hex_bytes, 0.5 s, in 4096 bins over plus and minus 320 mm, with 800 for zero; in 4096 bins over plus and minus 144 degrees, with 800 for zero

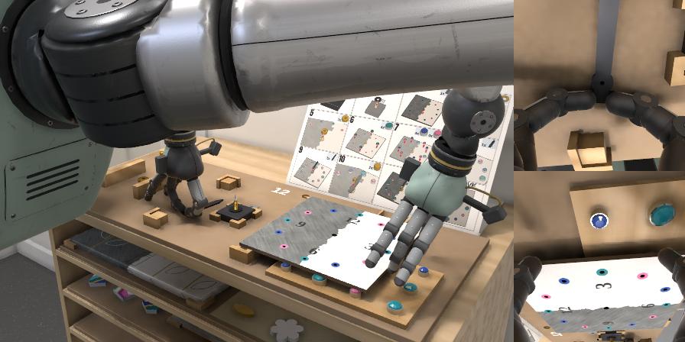R 234 405 707, -21 96 16, -61 0 -79, 105, tips 0 -63 145, 23 101 131, 0 60 146, -23 102 130. L -145 453 929, 1 100 0, 66 0 -75, 7, tips 0 14 129, 23 -101 131, 0 -11 131, -23 -102 129. Base. Camera 465, 0 36 93, 100 1 0

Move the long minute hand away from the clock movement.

8008008008008008002948008008008008008008008008008008008007FD8027C9800800800FFF8008037F580081E81E80080A7F180082D828800800800
